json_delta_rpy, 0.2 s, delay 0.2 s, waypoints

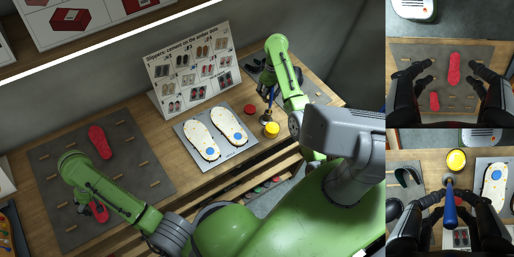R 540 -358 148, -12 0 -99, 0 100 0, 9, tips 19 -12 146, 18 13 146, -18 6 145, -18 -5 145. L 454 404 182, 0 0 -100, 0 100 0, 70, tips 19 43 147, 18 -43 147, -18 -43 147, -18 44 147. Base. Camera -23 330 1192, 47 -27 -84, -51 -86 0

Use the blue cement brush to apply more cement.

{"right": {"position": {"x": -47.1, "y": 14.1, "z": 37.9}, "rotation": {"roll": 0.1, "pitch": 0.2, "yaw": 0.0}, "grip": 0.00, "thumb": {"thumb_x": 0.0, "thumb_y": 13.8, "thumb_z": -6.0}, "index": {"index_x": 0.0, "index_y": -20.1, "index_z": -9.3}, "middle": {"middle_x": 0.0, "middle_y": -16.7, "middle_z": -8.4}, "ring": {"ring_x": 0.0, "ring_y": 16.3, "ring_z": -9.2}}, "left": {"position": {"x": 0.3, "y": 0.0, "z": -0.1}, "rotation": {"roll": -0.3, "pitch": 0.1, "yaw": -0.4}, "grip": 0.55, "thumb": {"thumb_x": 0.0, "thumb_y": -0.2, "thumb_z": 0.0}, "index": {"index_x": 0.0, "index_y": 0.3, "index_z": 0.0}, "middle": {"middle_x": 0.0, "middle_y": 0.3, "middle_z": 0.0}, "ring": {"ring_x": 0.0, "ring_y": -0.3, "ring_z": 0.0}}, "base": {"forward": 0.0, "left": 0.2, "turn_left": 0.0}}
